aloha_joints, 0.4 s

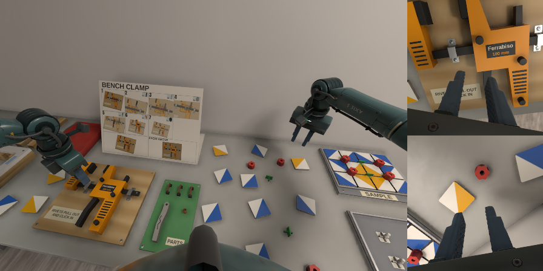R joints 74 42 -77 59 -101 86 -125, 580 -357 119, 0 0 -100, 63 78 0, 28. L joints 93 70 -110 103 -93 73 2, 422 375 114, -1 0 -100, -52 -86 0, 28. Torso joints 487. Base. Head 0 42. Camera 113 0 571, 74 0 -68, 0 -100 0
[1.627, 1.225, -1.928, 1.800, -1.618, 1.278, 0.037, 0.26, 1.296, 0.732, -1.337, 1.031, -1.768, 1.501, -2.182, 0.26, 0.487, 0.000, 0.000, 0.000, -0.002, 0.741]

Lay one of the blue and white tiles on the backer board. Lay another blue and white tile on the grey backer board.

[1.628, 1.222, -1.928, 1.802, -1.619, 1.281, 0.042, 0.26, 1.294, 0.735, -1.335, 1.030, -1.767, 1.499, -2.185, 0.26, 0.487, -0.004, 0.037, 0.096, -0.003, 0.740]
